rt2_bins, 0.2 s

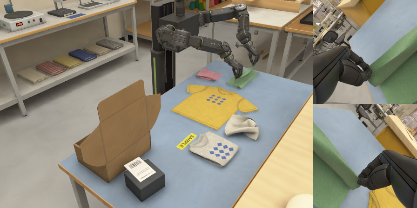R 572 -104 71, 7 1 -100, 99 14 7, 0, tips 12 32 105, 16 42 105, 4 41 105, -10 38 102, -23 40 92. L 572 130 72, 7 0 -100, -99 8 -7, 0, tips 13 -38 102, 19 -43 105, 3 -36 104, -11 -38 102, -23 -40 92. Base. Camera 1201 -1581 882, -56 63 -55, 76 65 -4

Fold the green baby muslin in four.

0 119 127 121 127 132 128 255 128 128 128 128 128 128 128 128 128 128 128 128 128 128 128 119 128 120 128 132 128 255 128 128 128 128 128 128 128 128 128 128 128 128 128 128 128 128 128 128
